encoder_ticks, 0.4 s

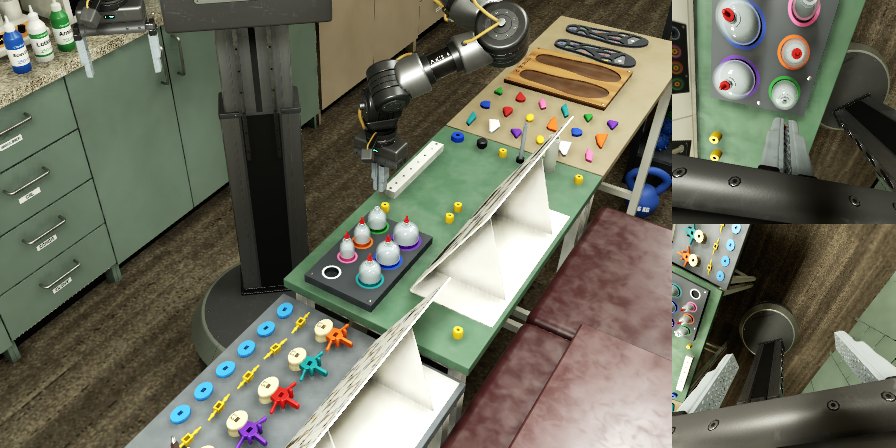R joints 130 37 -106 140 -71 27 -167, 365 -230 492, 0 0 -100, 0 -100 0, 110. L joints 67 39 -113 125 -68 -35 131, 310 254 132, -1 0 -100, -67 -74 0, 4. Torso joints 918. Base. Camera 1623 23 1125, -77 8 -64, 12 99 -2
3526,2473,846,3645,1237,2355,150,110,2814,2493,765,3472,1271,1648,3537,4,918,0,0,2048

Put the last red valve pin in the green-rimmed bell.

3526,2474,845,3645,1237,2355,149,110,2809,2470,775,3432,1278,1658,3522,0,918,0,0,2048
